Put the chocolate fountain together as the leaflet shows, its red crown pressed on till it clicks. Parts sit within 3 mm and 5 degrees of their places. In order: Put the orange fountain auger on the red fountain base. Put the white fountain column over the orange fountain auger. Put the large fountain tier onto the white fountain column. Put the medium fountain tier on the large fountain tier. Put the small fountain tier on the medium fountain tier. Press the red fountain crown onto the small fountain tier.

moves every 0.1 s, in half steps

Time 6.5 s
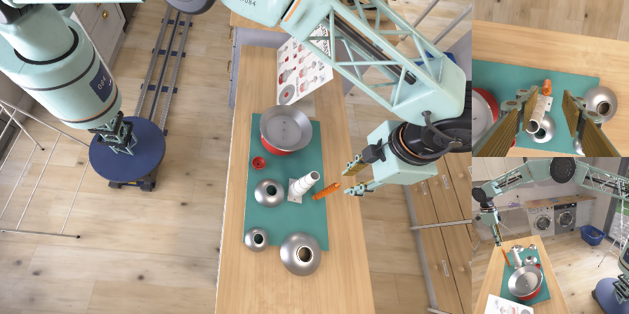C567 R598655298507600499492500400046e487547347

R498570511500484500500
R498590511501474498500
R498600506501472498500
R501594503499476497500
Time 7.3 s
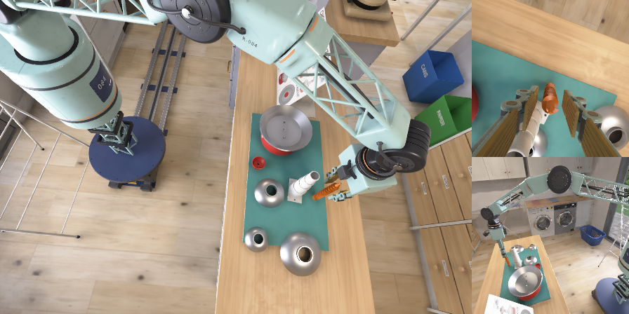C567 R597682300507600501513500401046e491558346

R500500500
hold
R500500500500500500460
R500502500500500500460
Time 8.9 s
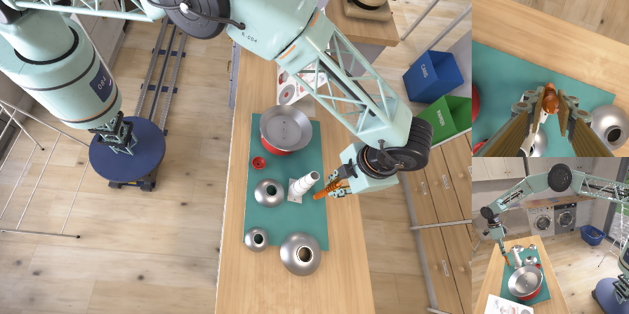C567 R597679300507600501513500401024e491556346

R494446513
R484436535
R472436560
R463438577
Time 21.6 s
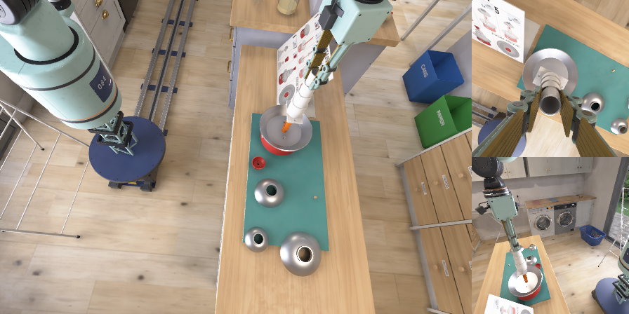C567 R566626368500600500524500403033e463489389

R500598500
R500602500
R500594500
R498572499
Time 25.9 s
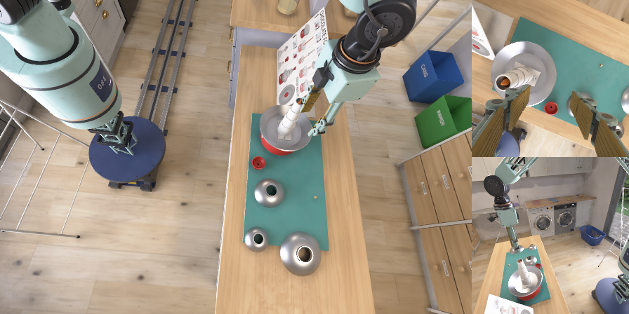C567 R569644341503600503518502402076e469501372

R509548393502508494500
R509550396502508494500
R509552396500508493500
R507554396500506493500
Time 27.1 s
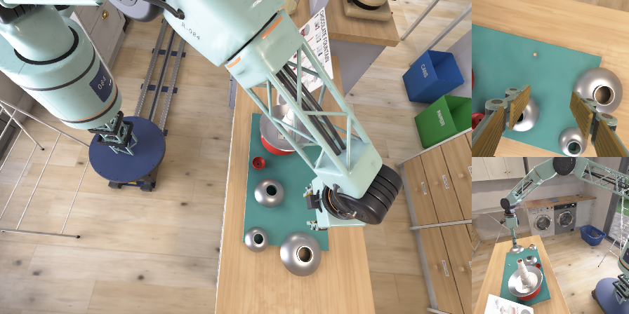C567 R574677278513599509503509400076e475541329

R509566403500508493500
R511568404500506493500
R510570406500506493500
R509564410
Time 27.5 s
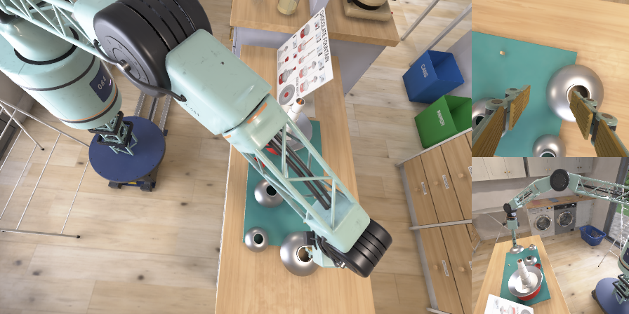C567 R575690259516598510499510401076e475563317

R508560419
R507546442
R506530463
R504514483
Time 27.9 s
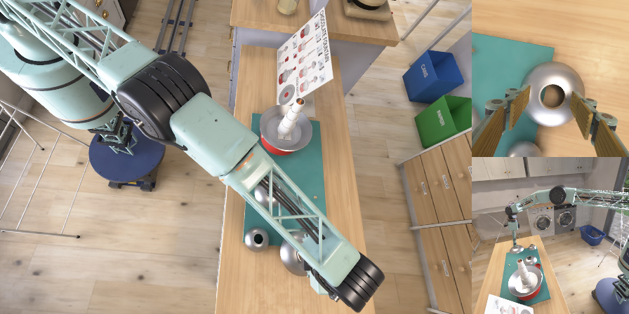C567 R576700246517598510498511401076e474584309

R503506495
hold
hold
R502514501498500499500
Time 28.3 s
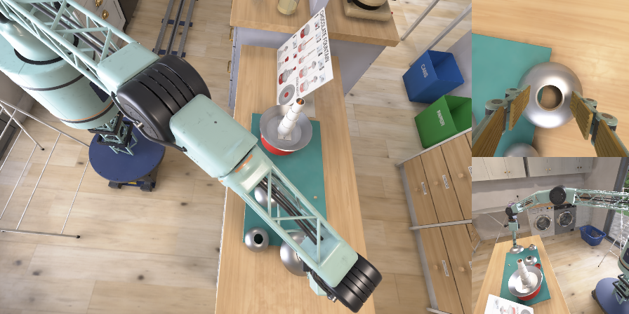C567 R577700245518598509498510400076e474584309

R501524503497500498500
R499532504
R501524503
R500514500
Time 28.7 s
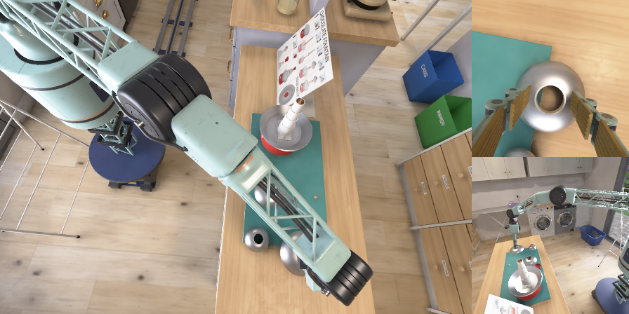C567 R577705246519598508498508400076e474584310

hold
hold
hold
hold
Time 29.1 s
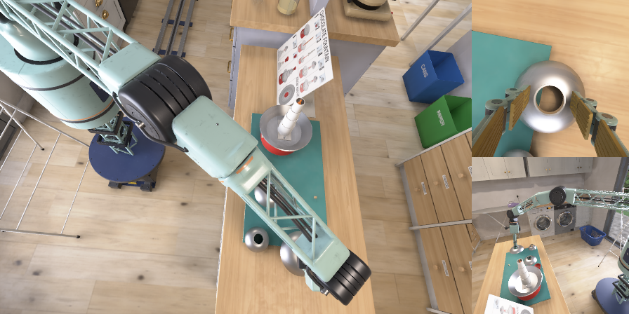C567 R577706246519598508498508400076e475584310

R500500500500500500460
R500500500500500500460
R500500500500500500460
R500500500500500500460
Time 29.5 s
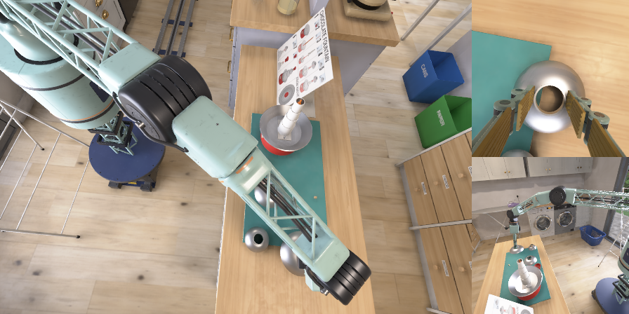C567 R577706246519598508498508400056e475584310

R500500500500500500460
R500500500500500500490
R500500500500500500490
R500500500500500500490
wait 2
R500494500
R502482501
R500462514
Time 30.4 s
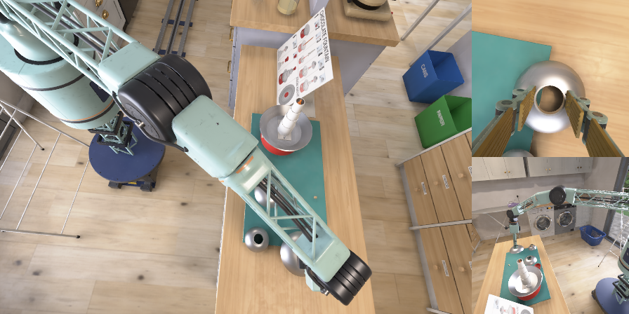C567 R577705246519598508498508400056e474583310

R496442535
R494424559
R493414575
R491414585499500504500
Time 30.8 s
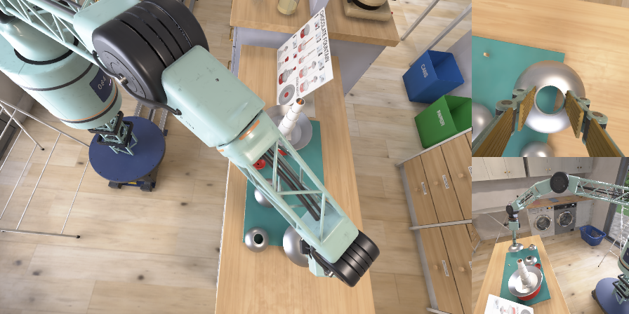C567 R576691256521598506498507400056e473560316

R492420591
R494422592499500504500
R494424592
R493424594501498506500
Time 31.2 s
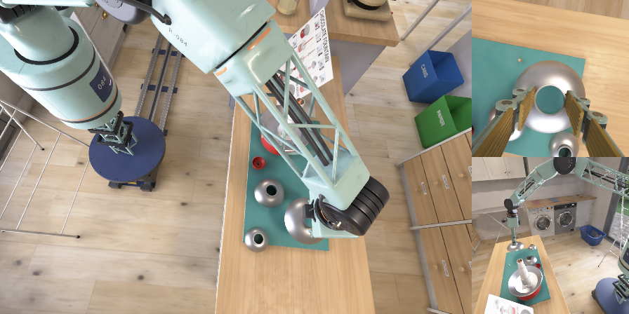C567 R574675275521598504497505400056e472535329

R493426594501498506500
R492428595
R493430597501500503500
R493430597501500503500
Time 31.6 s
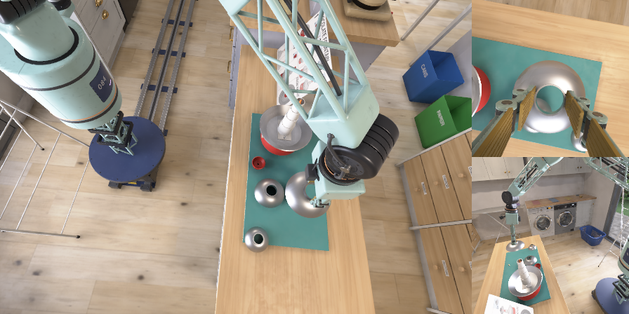C567 R573661295520598503497503400056e468517343

R494432599499498504500
R494434599
R493436601499500504500
R493438601
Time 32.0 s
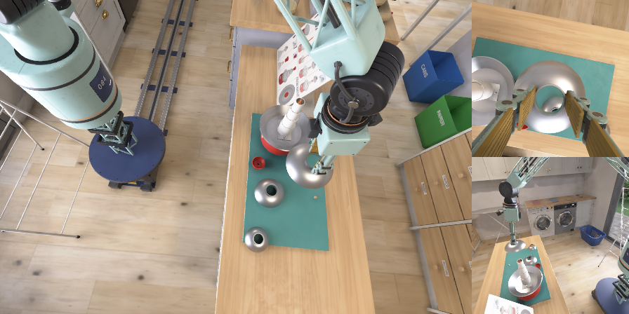C567 R571647315520598501497502400056e464502358

R492442603
R492446605501498503500
R493448608499498504500
R494454609
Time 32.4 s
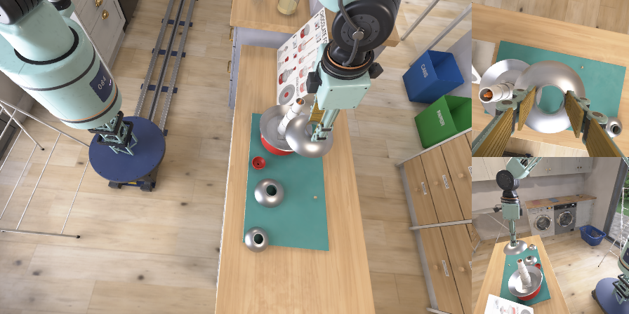C567 R569636337519598499497500400056e459491372

R495462612501500503500
R493478611
R493492608
R494508588
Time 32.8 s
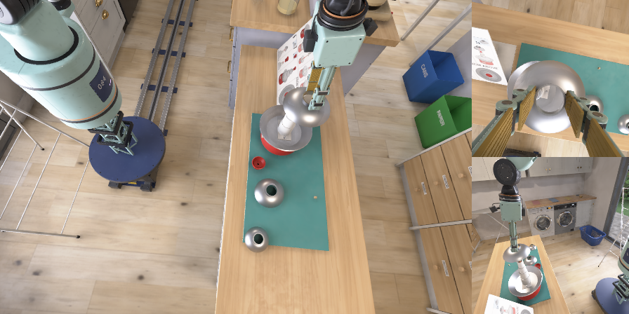C567 R567631360519598498497499400056e456484386

R496516557
R500512529
R501506510
R501500503502500501500
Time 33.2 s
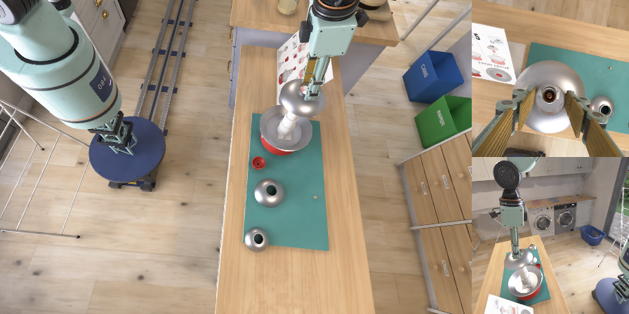C567 R567633368518598499497500400056e457484389

hold
hold
R500516500
R500534500
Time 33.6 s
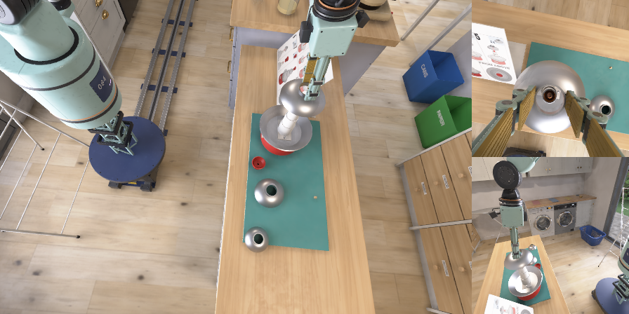C567 R567634368517598499497500400056e457484389

R501566498
R498588499
R498602499
R498602499
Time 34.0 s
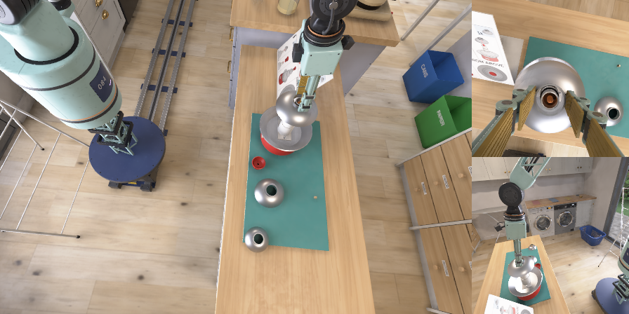C567 R567651368517599500497500400056e464492387

R500588500
R500574500
R499554502
R499540502
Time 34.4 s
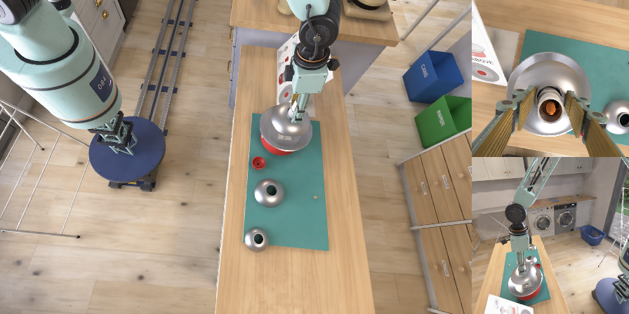C567 R567667368517598500497500400056e472500386

R499534502
R500536500
R500536500
R500536500
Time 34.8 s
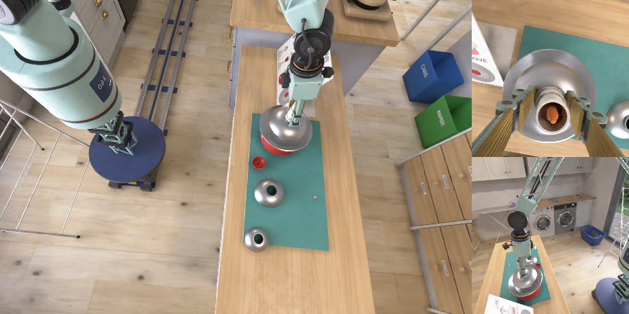C567 R567675368518598499497500400056e475504385

R498532499
R498524499
R500514500
hold
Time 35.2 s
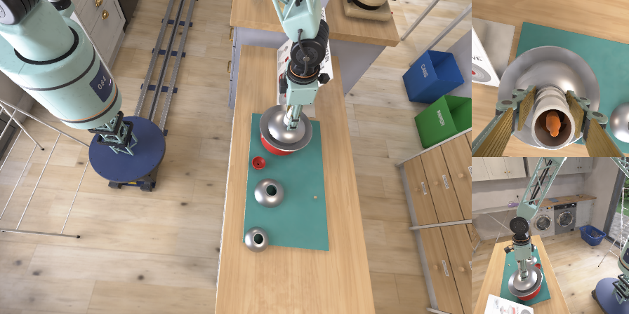C567 R567680368518598499497500400056e477507385

hold
R500500500
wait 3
R500500500500500500514
hold
hold
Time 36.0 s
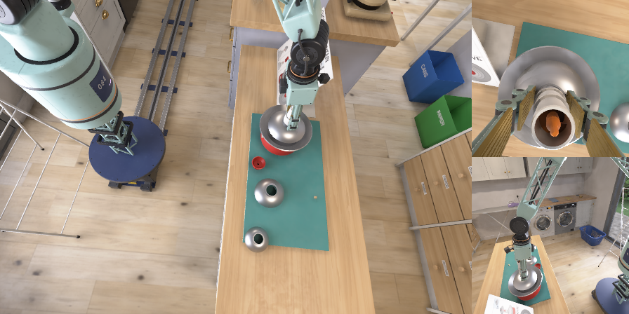C567 R567680368518598499497500400063e477507385

hold
hold
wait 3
R500498500
R500492500
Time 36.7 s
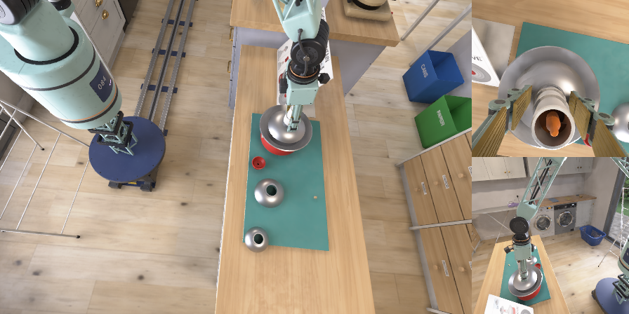C567 R567680368518598499497500400070e477507385

R500474500
R500444500
R500414500
R500396500501500503500
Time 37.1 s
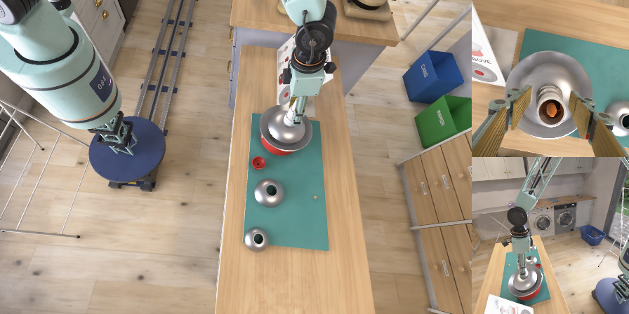C567 R567666368518598499497500400070e472501386

R500390500499500504500
R500386500500500507500
R499388494500500507500
R498404482500500507500
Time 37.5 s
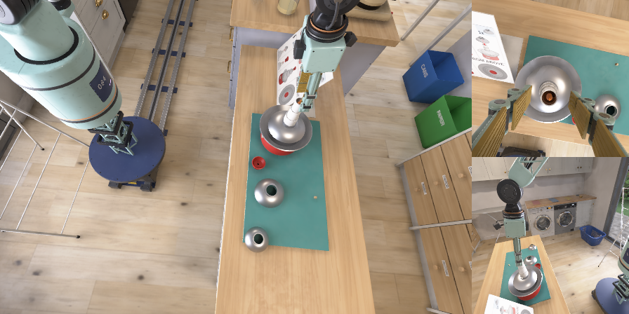C567 R566643367515599499497499400070e463490388

R494430465501500506500
R488464446501500506500
R483502428501500506500
R479538416500500507500
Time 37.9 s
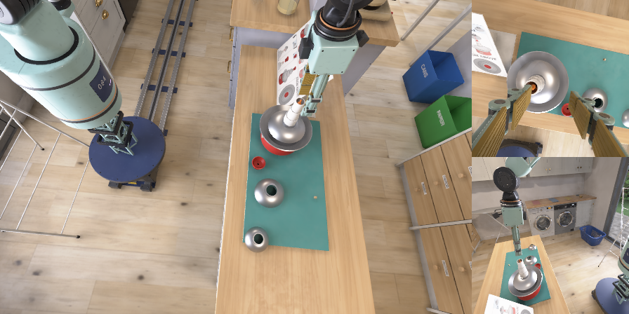C567 R563638355512599499498500400070e459487383

R478560411500500507500
R477574412501500506500
R478580418499500504500
R480582422498500503500
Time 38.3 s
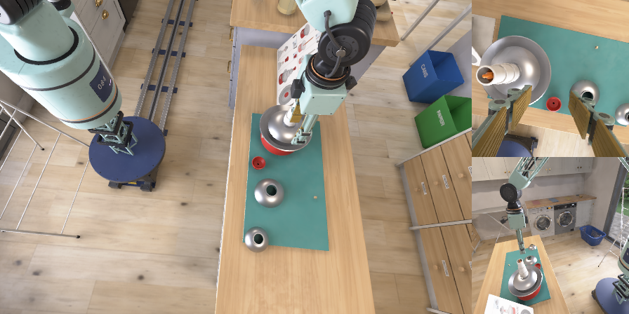C567 R559653338507600501498501400070e464496371

R482584426497502505500
R481586427497502505500
R482590430497500505500
R482592433498500503500
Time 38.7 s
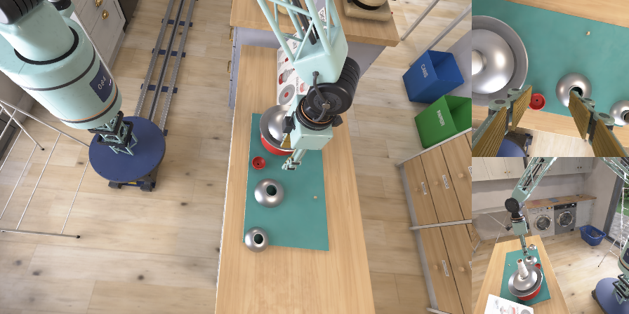C567 R555671323503600501498501400070e470508360

R484594434498500503500
R483594436498500503500
R484592441
R486590445497500501500
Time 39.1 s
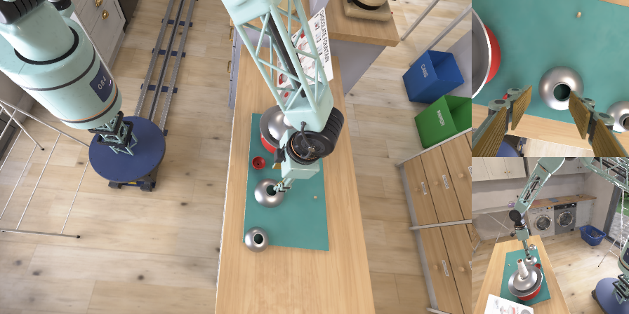C567 R552691310500600501498501400070e476523349

R487576455
R492556468
R495532482
hold
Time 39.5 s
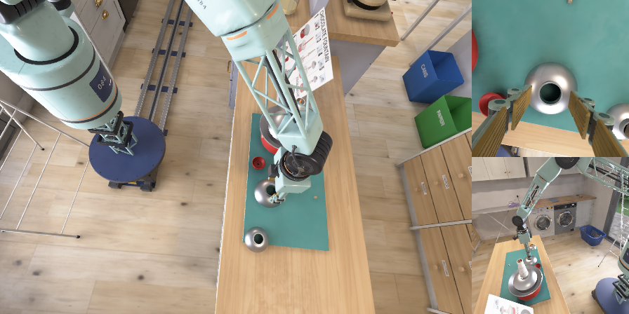C567 R550701304500600501498501400070e478532343

R500504500
hold
hold
R502512501
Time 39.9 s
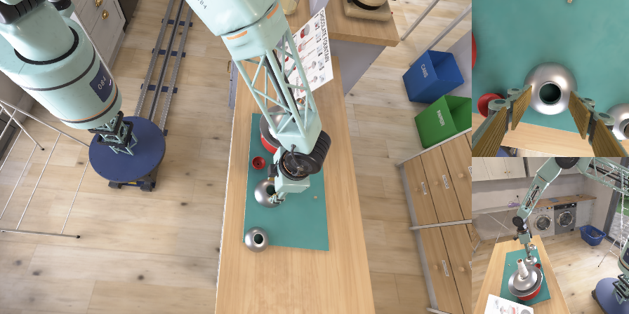C567 R550701304500600500498500400070e478532343

R500524500
R500532500
R500526500
R500514500
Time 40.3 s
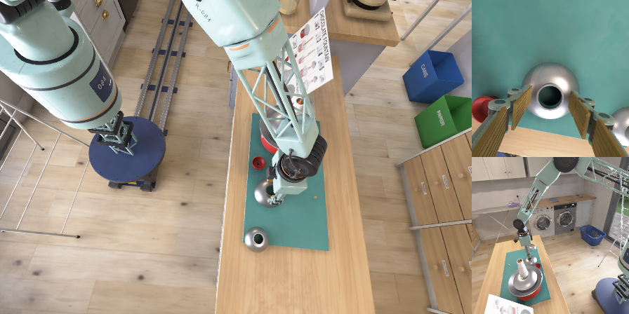C567 R550707304500600500498500400070e480536342

hold
hold
hold
R500500500500500500460
R500500500500500500460
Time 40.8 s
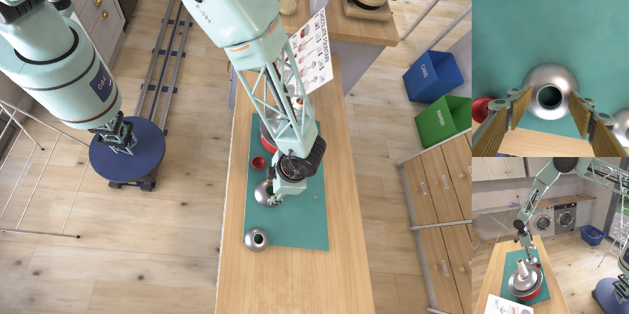C567 R550707304500600500498500400070e480536342

R500500500500500500460
R500500500500500500460
R500500500500500500460
R500500500500500500490
